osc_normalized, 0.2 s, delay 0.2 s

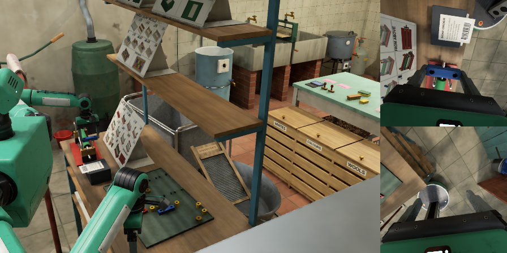R 505 -279 1186, 0 0 -100, 0 -100 0, 110. L 174 641 1055, 0 -2 -100, -93 -38 1, 79. Base. Camera 621 -1097 1957, 5 90 -44, 100 -5 0

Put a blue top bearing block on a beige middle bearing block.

[0.000, 0.000, 0.000, 0.000, 0.000, 0.000, -1.00, -0.052, 0.081, -0.008, 0.003, -0.001, -0.003, -0.26, 0.000, 0.000, 0.000]
